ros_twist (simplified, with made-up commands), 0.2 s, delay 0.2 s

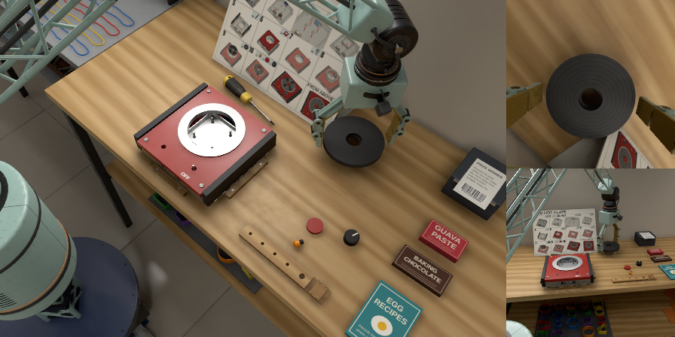R 106 -908 46, 0 0 -100, 8 100 0, 164. Base. Camera -534 -585 947, 54 -6 -84, -12 -99 0

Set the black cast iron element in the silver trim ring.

twist: {linear: {x: -0.001, y: 0.002, z: 0.000}, angular: {x: 0.00, y: 0.00, z: 0.00}}
gripper: {position: 0.164}
cmd_vel: {linear: {x: 0.000, y: 0.000}, angular: {z: 0.00}}
